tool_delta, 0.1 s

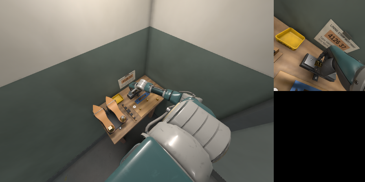R -41 721 491, 0 100 2, -65 -2 76, 13, tips 15 27 124, 16 67 126, 6 43 71, -10 40 62, -21 39 56. Base. Head -42 55. Camera 1581, 0 82 57, 100 0 0

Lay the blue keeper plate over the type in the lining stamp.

R497494487502501500504t500497500i499502500m500501502r500500501l501499501 B500500500
